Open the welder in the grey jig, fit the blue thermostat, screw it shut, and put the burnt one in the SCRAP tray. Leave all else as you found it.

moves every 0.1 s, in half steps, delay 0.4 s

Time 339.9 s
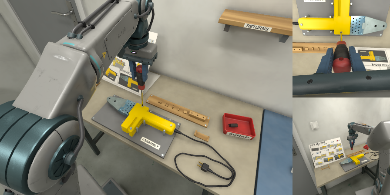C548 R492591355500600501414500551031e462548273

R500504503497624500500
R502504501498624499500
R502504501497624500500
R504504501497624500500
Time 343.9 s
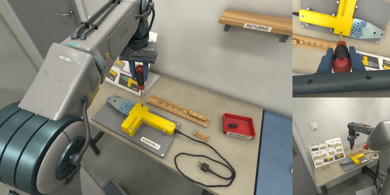C548 R492591355500600500409500541031e462548273

R499504502500574500500
R499504502500530500500
R500504500
Re510502498
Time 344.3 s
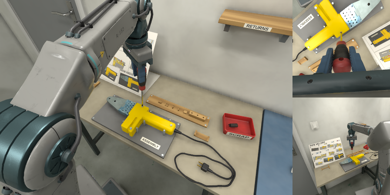C548 R491591356500600500469500595031e461548275

hold
hold
hold
R500504503499544502500
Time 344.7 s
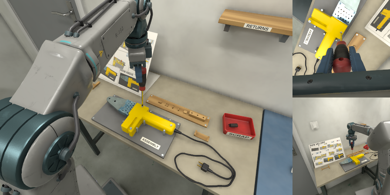C548 R491591356501600500491500600031e460548275

R500504503499582502500
R500504503499568502500
hold
hold
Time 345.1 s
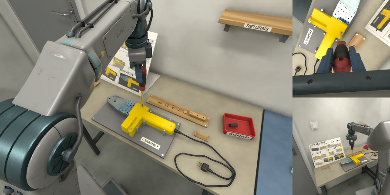C548 R491591356501600500491500600031e461548274

hold
R500504500500524500500
R500504500500540500500
R500504500500534500500
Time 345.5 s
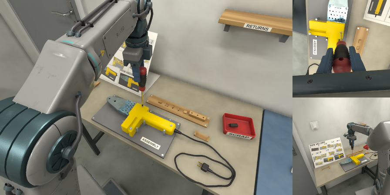C548 R491591356500600500529500596031e461548275

hold
hold
hold
R500504500499514502500
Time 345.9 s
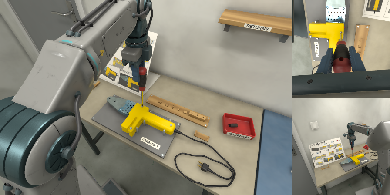C548 R491591356501600500544499590031e460548275

R500504500499524502500
R500504500499520502500
hold
hold
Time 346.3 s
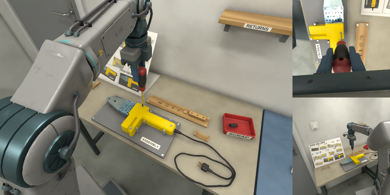C548 R491591356501600501547499588031e460548275

R501502498499494504500
R501500498499484504500
R501490498499486502500
R501480496500484500500
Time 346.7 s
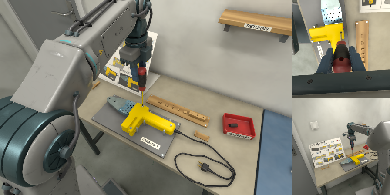C548 R491591356501600500554499584031e460548275

R494478479500452500500
R485482459500410500500
R473482433500390500500
R467484415500388500500
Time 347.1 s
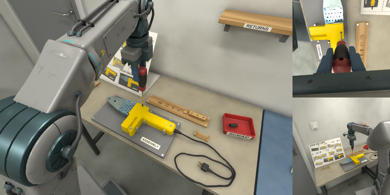C548 R492590356500600500548500588031e461548276

R464486405499388502500
R466488407497386500500
R475490424499384502500
R483490449500382500500
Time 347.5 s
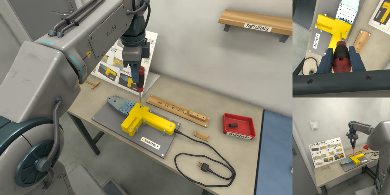C548 R489587349500600500499500600031e454546270

R495494475500380500500
R502498488500378500500
R505502497500378500500
R506502499500380500500
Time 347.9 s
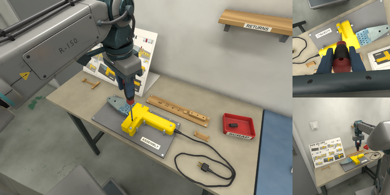C548 R482584329500600500421500561031e432545258

R504504501500380500500
R506506502500380500500
R503508503500380500500e503500503
R502510504500380500500
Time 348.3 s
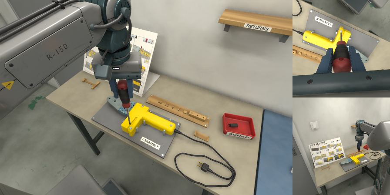C548 R482584327500600500400500491031e433545257

R502510504500380500500
R502512504502380501500
R502510504502412501500
R499504502500458500500
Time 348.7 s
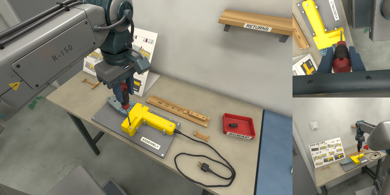C548 R483585328500600500449500414031e434545256

hold
R500498500
hold
hold
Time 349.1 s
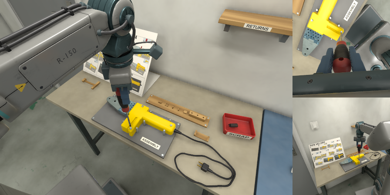C548 R483588328500600500517500401031e436545256

R501500498500514500500
R501502498500526500500
R500504497500536500500
R498504499500540500500
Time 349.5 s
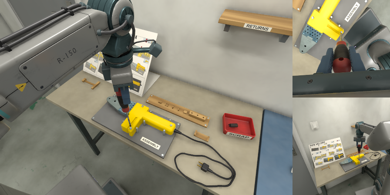C548 R483587328500600500518500402031e436545256

R498502499500536500500
R501504498500530500500
R500510497500524500500
R498516499500528500500
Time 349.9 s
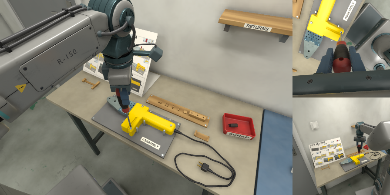C548 R483588328500600500499500400031e435545256

R498512499500562500500
R498510499500600500500
R497508497500620500500
R497508497500626500500
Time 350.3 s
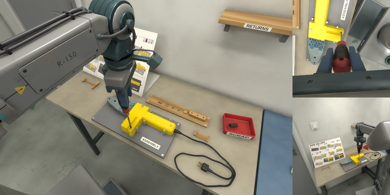C548 R483589328500600500478500402031e435545256

R496508499500626500500e484500507
R497508500499626502500e484500510
R496506502498626499500e484502510
R496506502500626500500
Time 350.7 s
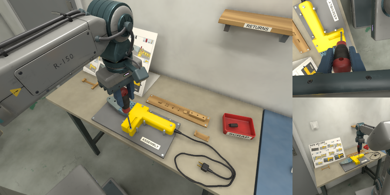C548 R482590327500600500415501448031e433545256

R496506502500626500500
R497506503500626500500
R498506506499626502500
R498506506500626500500
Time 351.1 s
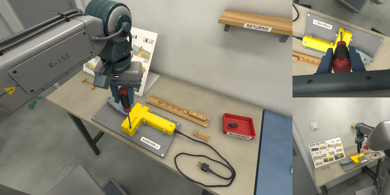C548 R481590327500600500403500522031e430545257

R499506504500626500500e484502516
R499506504500626500500
R501506506500626500500
R502506504500626500500e485504521
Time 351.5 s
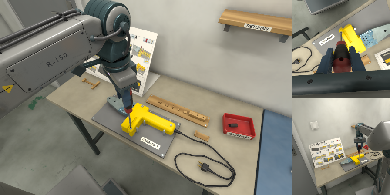C548 R481590328500600500466500594031e428545259

R503506505500626500500
R505506504500626500500
R505506504500626500500e473510532
R504506501500626500500
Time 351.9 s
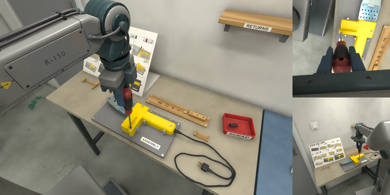C548 R481590329501600500551500586031e425546263

R504506501500626500500
R506506499500618500500
R503506500500578500500
hold
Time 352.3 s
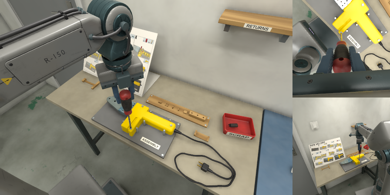C548 R482590329500600500599500515031e420548269

hold
hold
R500490500
R500476497500492500500
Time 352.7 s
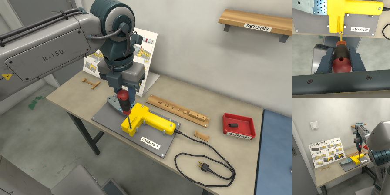C548 R482590329500600500592500460031e416550275

R497476497500450500500
R496490499502404501500e528486463
R496500502502378501500e532486459
R494502501502374501500
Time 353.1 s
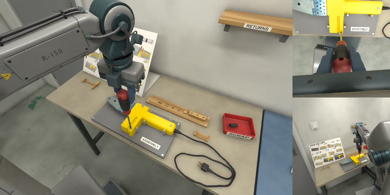C548 R482589329500600500592500460031e416550275

R496500499500372500500
R497500497500372500500
R497500497500374500500
R497500495500374500500
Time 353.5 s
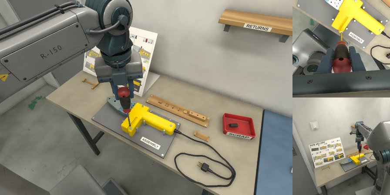C548 R481587329500600500593500536031e422547267

R497500495500372500500
R499500494499372502500e509496489
R501500496499372502500
R503500497500374500500
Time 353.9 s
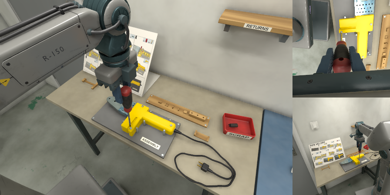C548 R481587329500600500541500591031e426546263

R503502497502372501500
R504502495500372500500
R505500497500372500500
R504500498500374500500
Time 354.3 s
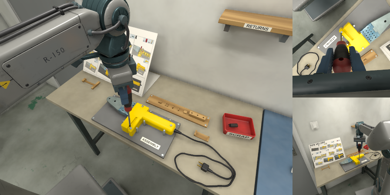C548 R481587328500600500444500583031e428545259

R504500501500372500500
R504500501500372500500
R506500502500372500500
R506500502500372500500
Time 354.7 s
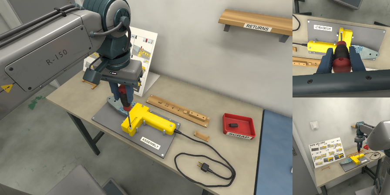C548 R481587327500600500402500519031e430545257

R505500504502372501500
R502500504502382501500
R502500504500422500500
hold
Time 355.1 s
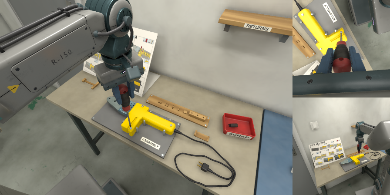C548 R482588327500600500424500435031e433545256

R500500500500494500500
hold
hold
R500510497500514500500
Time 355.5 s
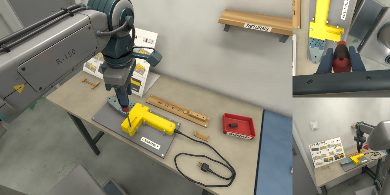C548 R483588328500600500482500402031e435544256

R498520496500532500500e487502503
R497518495500568500500
R497506497500602500500
R497504497499620502500
R497504497499626502500
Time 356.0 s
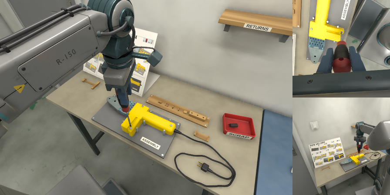C548 R483588328500600500479500402031e435544255

R494504498498626499500
R494504498498626499500
R496504499499624502500e484502510
R497504500499626502500
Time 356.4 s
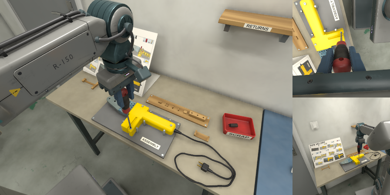C548 R482590327500600500419500441031e432545256

R496504502497626500500
R496504502497626500500
R496504502499624502500
R497504503499624502500
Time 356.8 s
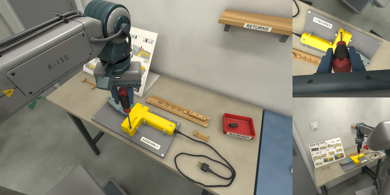C548 R481590327500600501403500525031e429545257

R499504504497626500500e487502518
R500504503499626502500
R500504503499626502500
R502504501499626502500
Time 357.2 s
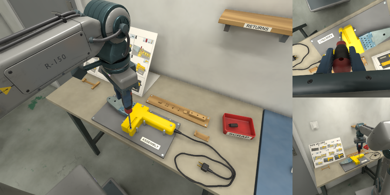C548 R480590328501600501457499590031e426546259

R503504503497626500500e483506527
R504504501499624502500
R504504501497624500500
R504504501497626500500e471512541
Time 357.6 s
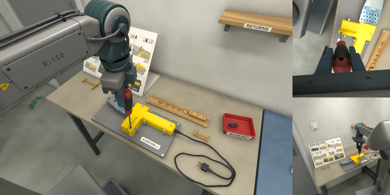C548 R481590328501600501542499591031e423546263

R504504498497626500500
R504502498497618500500
R503490497497576500500
R501476498497524500500
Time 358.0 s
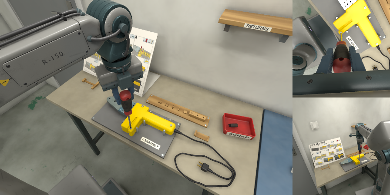C548 R481590329500600501597500526031e419548270

R497476500500456500500
R496490502502404501500
R494500501502378501500
R496500499502374501500e528488461
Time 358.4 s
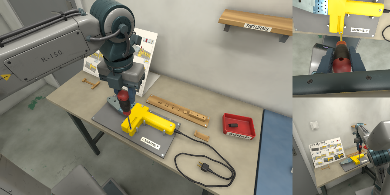C548 R482589329500600500592500461031e415550277

R494500498502374501500
R497500497500374500500
R497500497500372500500
R498500496500372500500
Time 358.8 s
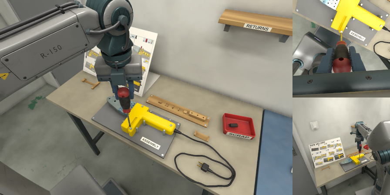C548 R481587329500600500597500525031e421547268

R497500495502372501500
R498502493500374503500
R499502494499374502500
R504500495500372500500e508500491
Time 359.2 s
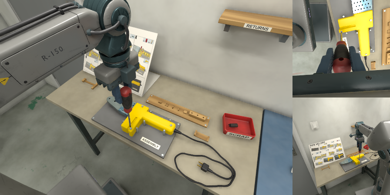C548 R481587329500600500541500591031e426546262

R503500497500372500500
R503500497500372500500
R504500498500372500500
R505500497502372501500
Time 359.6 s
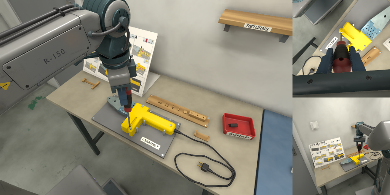C548 R480588328499600500465500594031e428545259

R506500499502372501500
R504500501500372500500
R503500503500374500500
R505500504500374500500
